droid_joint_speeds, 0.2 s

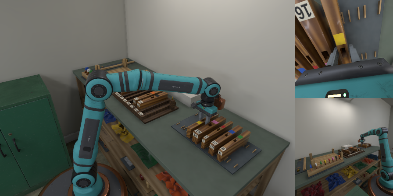R joints 22 11 90 0 79 -25, 716 -269 925, 0 0 -100, -5 100 0, 33. Base. Camera -12 -847 1610, 45 73 -51, 85 -53 -1

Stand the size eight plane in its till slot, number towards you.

[0.00, 0.00, 0.00, 0.00, 0.01, 0.00, 1.00, 0.000, 0.000, 0.00]
